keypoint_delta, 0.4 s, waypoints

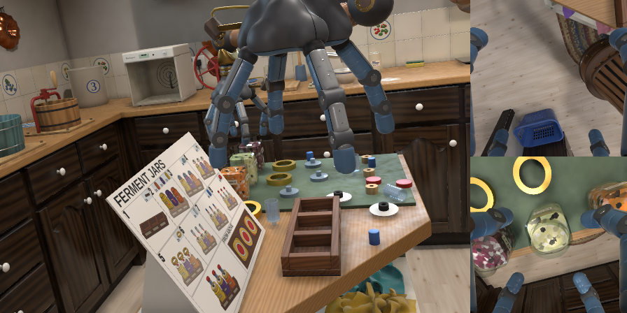R -33 322 1415, 0 100 -1, -97 0 -24, 123, tips 0 -74 179, 69 0 179, 0 69 179, -69 0 179. L 66 146 577, 0 100 0, -24 0 97, 195, tips 0 110 179, 110 0 179, 0 -110 179, -110 0 179. Base. Camera 491, -4 26 96, 99 14 0

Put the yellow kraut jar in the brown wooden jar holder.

R499500500481500495520500505t500508500i497500500m500497500r503500500 L500500500500500500501501500 B500500501
